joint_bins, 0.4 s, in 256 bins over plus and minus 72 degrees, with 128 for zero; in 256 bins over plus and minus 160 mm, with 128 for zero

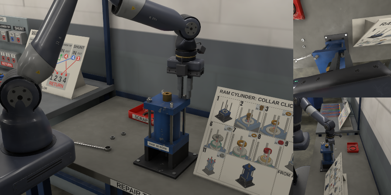R joints 40 39 73 0 69 130, 448 -325 246, 0 0 -100, 16 -99 0, 16. Torso joints 561. Base. Camera -528 -850 665, 77 53 -36, 57 -82 -2

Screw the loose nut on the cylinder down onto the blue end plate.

128 128 128 128 128 180 73 128 128 128 128
